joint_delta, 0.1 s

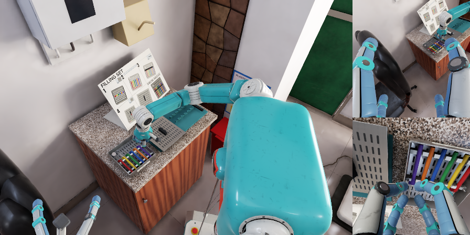R joints 50 36 -49 92 50 -98 29, 500 -218 854, 13 -11 -99, 91 40 8, 19, tips 0 -16 123, 16 0 123, 0 16 123, -16 0 123. L joints 47 78 5 102 -64 82 -78, 442 330 1300, 47 -71 -52, -62 -69 38, 126, tips 0 73 123, 73 0 123, 0 -73 123, -73 0 123. Torso joints 470. Base. Camera 202 442 1792, 13 -66 -74, -98 -21 1

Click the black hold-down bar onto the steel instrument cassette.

R426625498666453564433501t500499500i500500500m500501500r500500500 L499500500500500500500500 B500500500
